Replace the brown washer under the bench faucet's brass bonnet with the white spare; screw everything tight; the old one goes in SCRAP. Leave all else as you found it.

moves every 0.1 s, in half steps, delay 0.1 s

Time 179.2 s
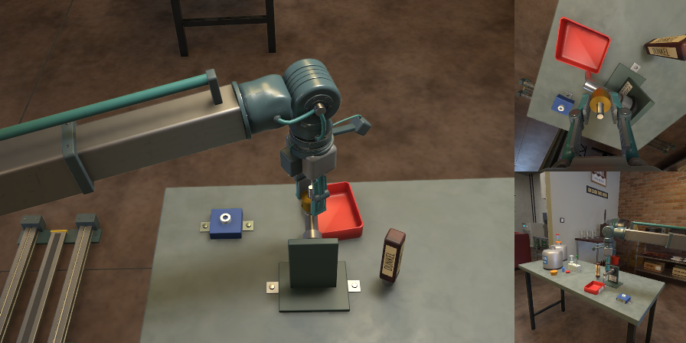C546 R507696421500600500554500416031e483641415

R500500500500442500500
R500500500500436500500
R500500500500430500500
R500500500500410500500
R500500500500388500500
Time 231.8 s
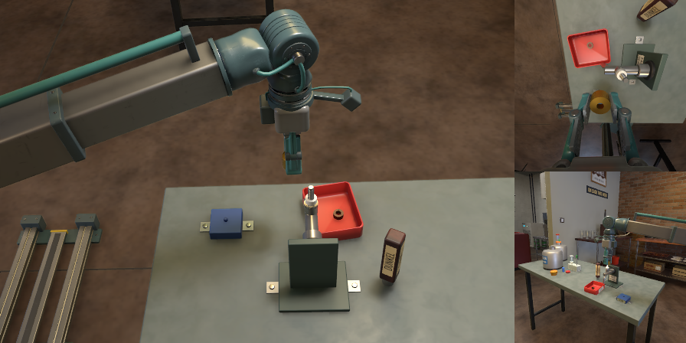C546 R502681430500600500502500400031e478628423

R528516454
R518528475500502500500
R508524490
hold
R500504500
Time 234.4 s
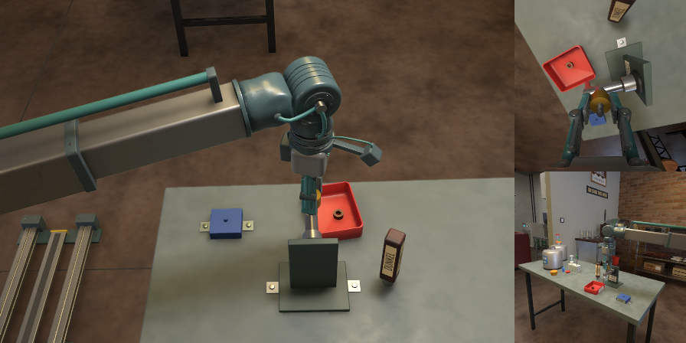C546 R508695421500600500466500406031e484640415

R499504498500640500500
R499504498500640500500
R497504499500640500500
R497504499500640500500
R498504501500642500500
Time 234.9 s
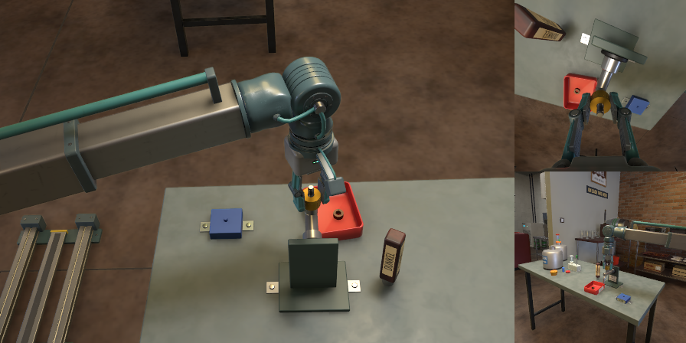C546 R508695420500600500403500474031e483640415

R498504501500642500500
R498504501500642500500
R498504501500642500500
R498504501500640500500
R498504501500640500500
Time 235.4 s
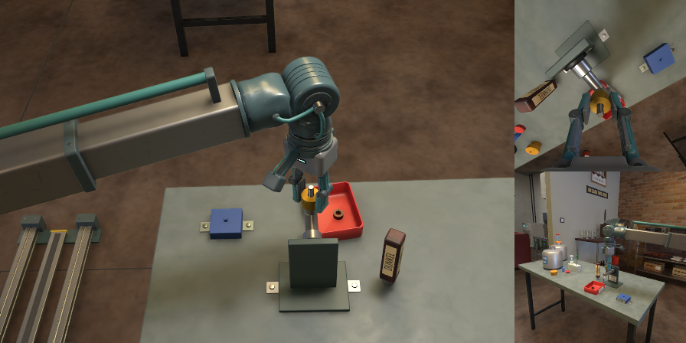C546 R507695421500600500425500566031e483640415

R498504501500640500500
R499504503500642500500
R501504502500642500500
R501504502500642500500
R501504502500642500500
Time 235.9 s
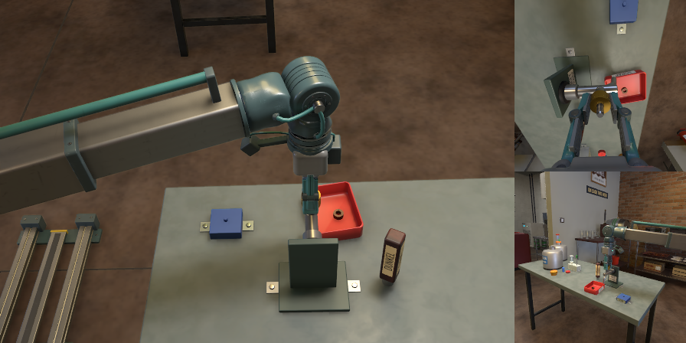C546 R507695421500600500514500599031e483640415

R501504502500642500500
R501504502500640500500
R501504502500640500500
R501504502500640500500
R502504499500642500500
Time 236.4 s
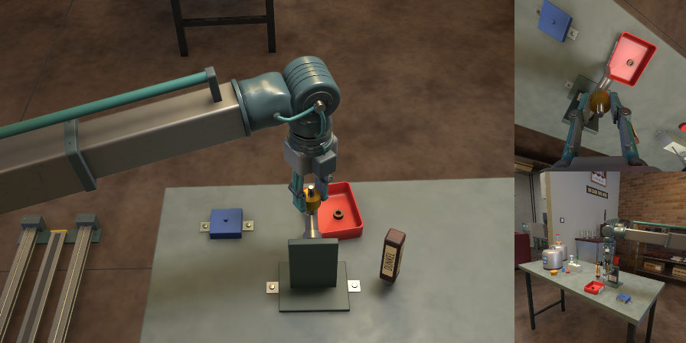C546 R507695421500600500590500543031e483641415

R502504499500642500500
R502504499500642500500
R502504499500642500500
R502504499500636500500
R502504499500612500500
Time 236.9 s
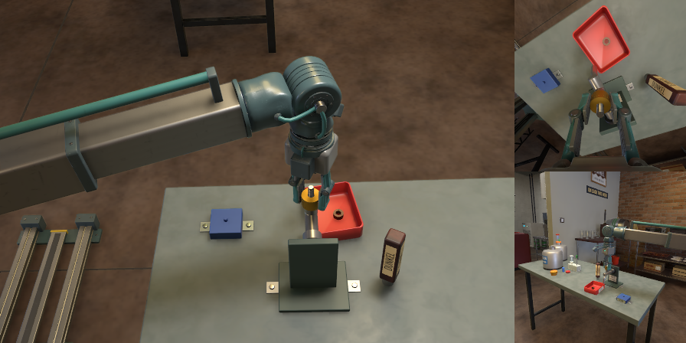C546 R508695421500600500586500449031e484641415

R500504500500582500500
R500502500500550500500
hold
hold
hold
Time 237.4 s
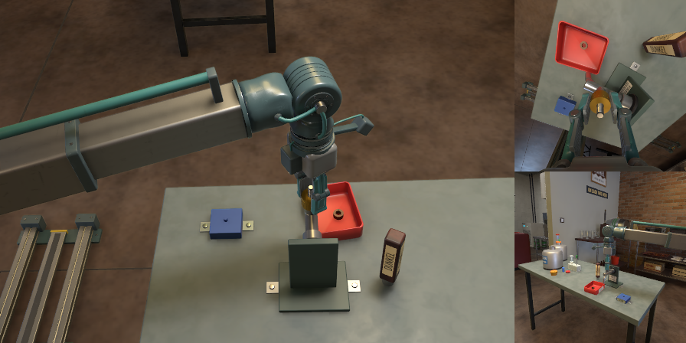C546 R508695421500600500546500411031e484641415

hold
hold
R500504500500500500512
hold
hold
hold
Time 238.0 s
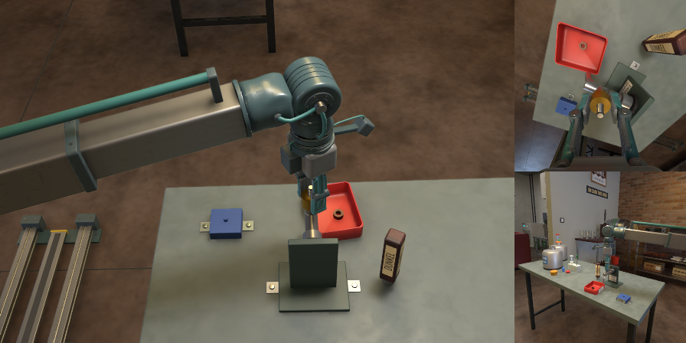C546 R508696421500600500545500411033e484641415

R500498500
hold
R500498500500476500500
R500500500500434500500
R500500500500394500500
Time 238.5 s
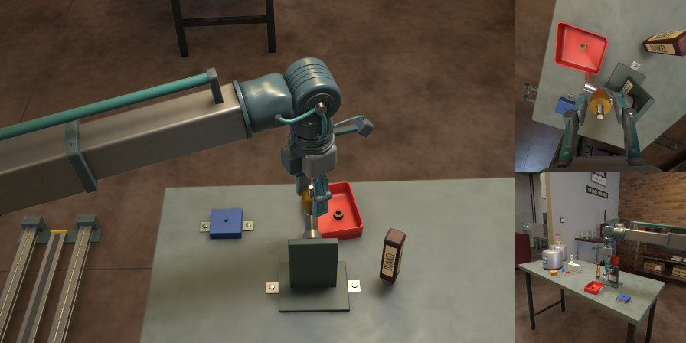C546 R508696421500600500547500412043e484641415

R499500498500370500500
R499498498500360500500
R497498499500358500500
R498498501500356500500
R498500501500356500500
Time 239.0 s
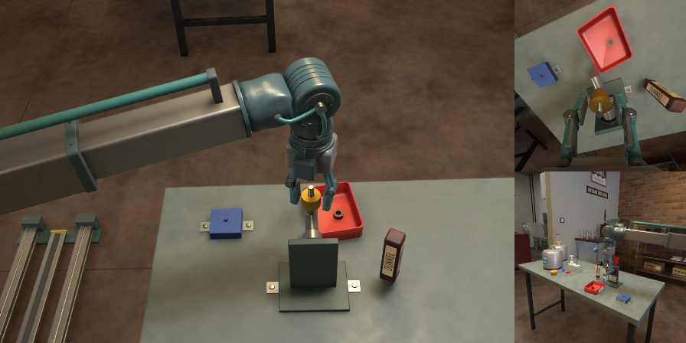C546 R508695421500600500597500477043e484641415

R500500500500356500500
R500500500500356500500
R500500500500356500500
R500500500500356500500
R500500500500356500500
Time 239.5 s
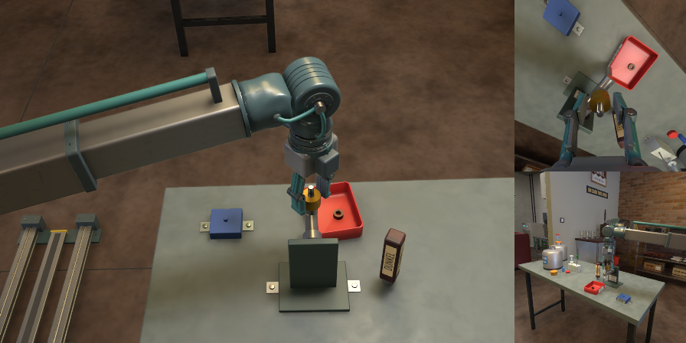C546 R508695421500600500571500571043e483641415

R500500500500356500500
R500500500500356500500
R500500500500356500500
R500500500500356500500
R500500500500356500500
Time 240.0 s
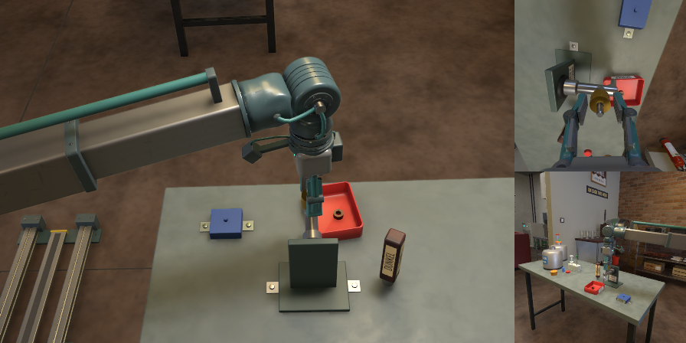C546 R508695421500600500477500597043e483641415

R500500500500356500500
R500500500500356500500
R500500500500356500500
R500500500500356500500
R500500500500356500500
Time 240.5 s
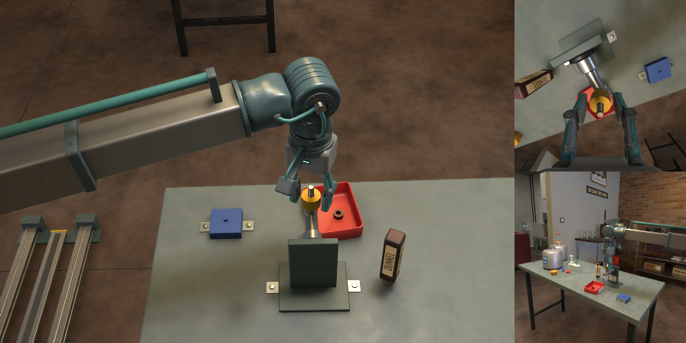C546 R508695421500600500405500532043e483641415

R500500500500356500500
R500500500500356500500
R500500500500356500500
R500500500500356500500
R500500500500356500500
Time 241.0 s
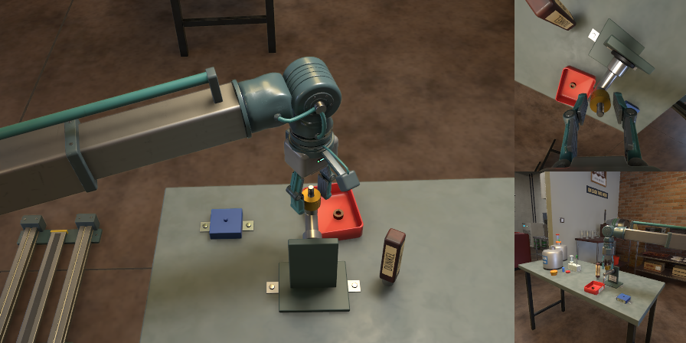C546 R508695421500600500423500436043e483641415

R500500500500372500500
R500500500500402500500
R500500500500438500500
R500500500500468500500
hold
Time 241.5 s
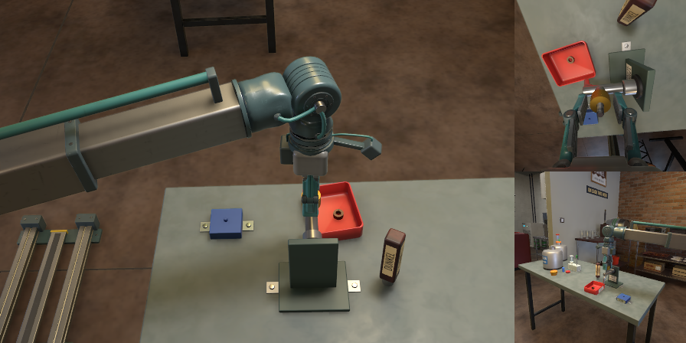C546 R508695421500600500493500400043e483641415

hold
R500500500500500500460
R500500500500500500460
R500500500500500500460
R500500500500500500461
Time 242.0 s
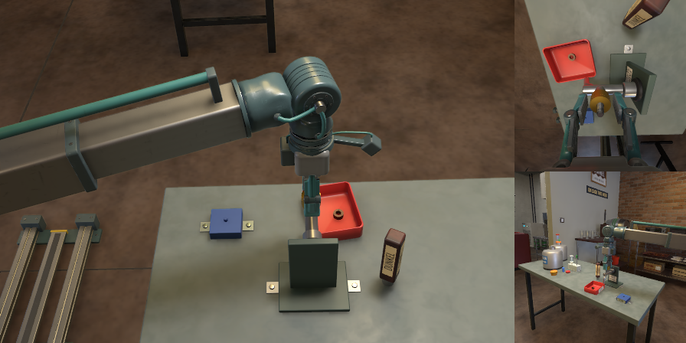C546 R508695421500600500499500400038e483641415

hold
hold
hold
hold
R500500500500510500500
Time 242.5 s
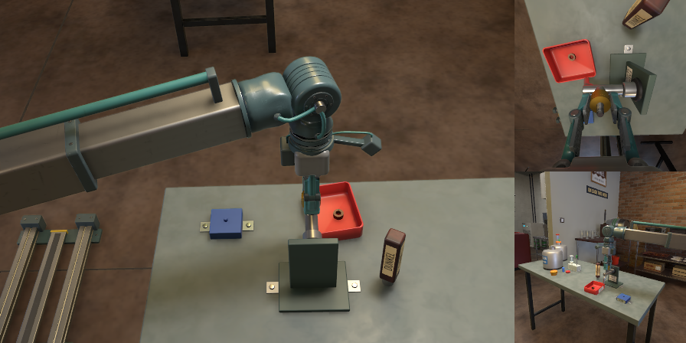C546 R508695421500600500499500400031e483641415

R500500500500530500500
R500500500500560500500
R500500500500592500500
R500500500500616500500
R500500500500630500500
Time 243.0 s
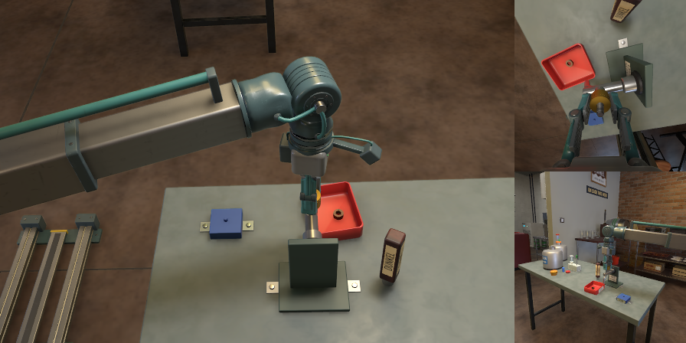C546 R508695421500600500472500404031e483641415

R500500500500636500500
R500500500500640500500
R500500500500640500500
R500500500500640500500
R500500500500638500500
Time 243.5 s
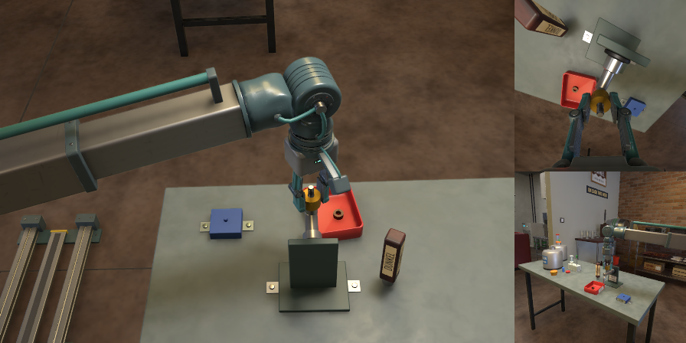C546 R508695421500600500406500467031e484641415

R500500500500638500500
R500500500500640500500
R500500500500640500500
R500500500500640500500
R500500500500640500500
